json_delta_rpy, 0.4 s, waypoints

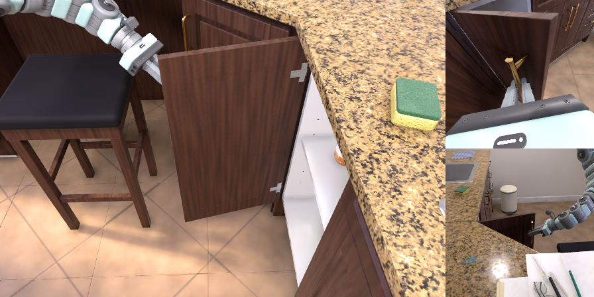R 459 240 755, 71 -37 -59, -47 -89 0, 12. Base. Camera 556 -473 1288, 2 67 -74, 100 -4 0

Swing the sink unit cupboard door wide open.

{"arm": {"position": {"x": 0.8, "y": 66.6, "z": -2.8}, "rotation": {"roll": 0.5, "pitch": 0.6, "yaw": -2.0}, "grip": 0.00}, "base": {"forward": 0.0, "left": -0.1, "turn_left": 0.0}}
